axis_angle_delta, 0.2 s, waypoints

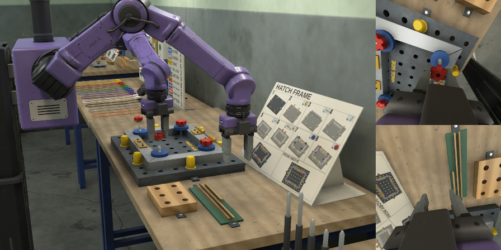R 541 -430 941, 0 0 -100, -100 -3 0, 54. L 377 -161 944, 0 1 -100, -98 -19 0, 37. Base. Camera 50 -1551 1384, 28 92 -27, 95 -30 -1

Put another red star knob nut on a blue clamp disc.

right position: 0.0 0.1 0.0; rotation: -0.31 0.72 -0.63 0.1
left position: 0.0 -1.2 -0.9; rotation: -0.20 -0.12 0.97 2.1; gripper: 2.8
base: 0.0 0.0 0.0
